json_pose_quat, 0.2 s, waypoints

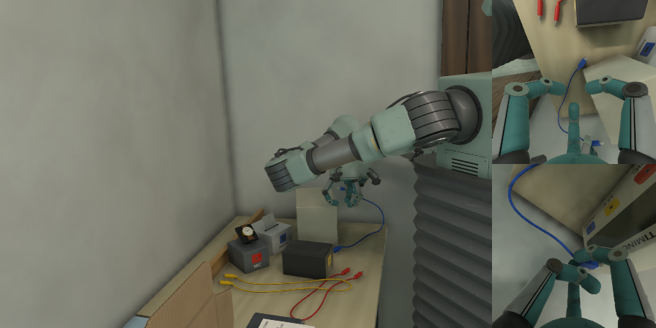R 592 52 145, 44 9 -89, 37 89 27, 14, tips 0 27 99, 9 3 132, -8 4 130. L 431 178 165, 3 3 -100, 33 94 3, 33, tips 0 27 132, 19 -11 133, -22 -13 133. Base. Camera -652 858 625, 92 -31 -24, -34 -94 -8
{"right": {"position": [0.592, 0.052, 0.145], "rotation": [0.210, 0.217, 0.949, 0.093], "gripper": 0.014, "thumb": [0.000, 0.027, 0.099], "index": [0.009, 0.003, 0.132], "middle": [-0.008, 0.004, 0.130]}, "left": {"position": [0.431, 0.178, 0.165], "rotation": [0.011, 0.168, 0.986, 0.015], "gripper": 0.033, "thumb": [0.000, 0.027, 0.132], "index": [0.019, -0.011, 0.133], "middle": [-0.022, -0.013, 0.133]}, "base": [0.000, 0.000, 0.000]}

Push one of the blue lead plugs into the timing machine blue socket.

{"right": {"position": [0.606, 0.048, 0.115], "rotation": [0.214, 0.217, 0.948, 0.095], "gripper": 0.000, "index": [0.002, 0.002, 0.128], "middle": [0.000, 0.003, 0.126]}, "left": {"position": [0.510, 0.177, 0.179], "rotation": [0.008, -0.010, 1.000, 0.007], "gripper": 0.027, "thumb": [0.000, 0.025, 0.131], "index": [0.014, -0.008, 0.130], "middle": [-0.015, -0.009, 0.130]}}
